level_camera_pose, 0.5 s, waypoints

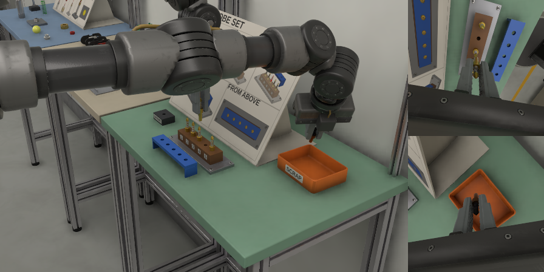R 234 513 945, -1 87 50, 100 -1 4, 11. L -13 495 1043, 0 100 0, -85 0 -53, 11. Base. Camera 620, 0 48 88, 100 1 0
R559628486499587550600499504011 L497624511500600500415500447011 B500500500

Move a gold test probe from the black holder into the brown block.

R558628486499587550600499504000 L500634506501600500416501446000
